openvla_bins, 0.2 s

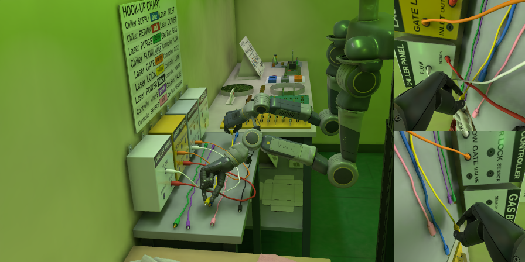R 159 2 1915, 2 47 88, -100 5 -1, 2, tips 13 35 124, 16 58 125, 6 45 63, -10 41 56, -22 41 51. L 38 216 1363, -20 92 -33, 94 8 -33, 1, tips 13 -35 125, 16 -57 126, 7 -45 63, -10 -42 56, -22 -41 52. Base. Camera 730, -8 -94 -34

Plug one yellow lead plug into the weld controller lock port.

152 113 109 115 111 117 0 128 132 127 129 124 127 128 128 128 127 129 128 128 128 128 154 113 117 139 154 128 1 128 127 128 128 129 128 128 128 128 128 127 127 128 128 128 128 128 128
